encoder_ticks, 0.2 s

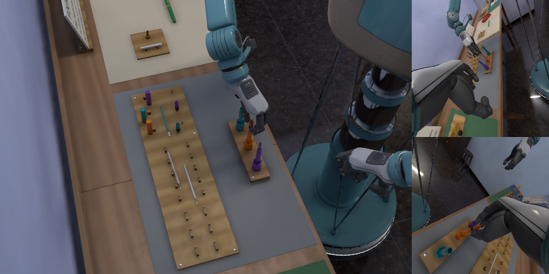R joints 38 52 -70 96 83 -40 -46, 377 -197 124, 0 0 -100, 28 96 0, 17, tips 15 31 125, 21 62 125, 4 63 125. L joints 79 37 -108 91 -69 37 126, 421 99 206, 0 0 -100, 0 100 0, 29, tips 16 -17 107, 16 -77 108, 6 -44 75. Torso joints 495. Base. Camera 1018 160 1097, -45 -35 -82, -62 79 0
2480,2643,1256,3140,2994,1589,1521,17,15,31,125,21,62,125,4,63,125,2946,2469,821,3080,1259,2468,3487,29,16,-17,107,16,-77,108,6,-44,75,495,0,0,2048

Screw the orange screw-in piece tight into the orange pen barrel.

2478,2641,1259,3135,3008,1588,1504,17,15,31,125,21,63,126,5,63,125,2946,2469,822,3079,1261,2469,3486,29,15,-16,107,16,-77,108,6,-44,74,495,0,0,2048
